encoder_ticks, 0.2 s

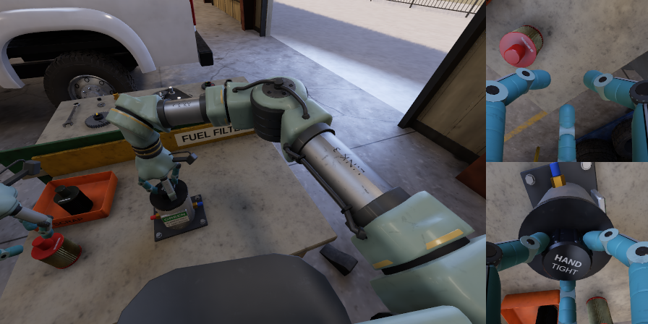R joints 96 -11 -99 73 -112 99 86, 459 156 161, 0 0 -100, -84 54 0, 40, tips 0 -28 145, 24 12 145, -25 16 146. L joints 100 82 -88 129 -124 123 -84, 331 396 225, 0 0 -100, 2 -100 0, 39, tips 0 27 146, 24 -14 146, -24 -14 146. Torso joints 395. Base. Camera 106 -8 611, 69 -10 -72, -15 -99 0
3140,1924,927,2881,775,3171,3022,40,0,-28,145,24,12,145,-25,16,146,3190,2983,1052,3513,642,3443,1093,39,0,27,146,24,-14,146,-24,-14,146,395,0,0,2048

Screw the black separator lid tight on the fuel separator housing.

3122,1925,956,2878,731,3207,3417,26,0,4,128,-15,-4,118,13,-11,116,3190,2983,1051,3513,642,3443,1093,39,0,27,146,23,-14,146,-24,-14,146,396,0,0,2048
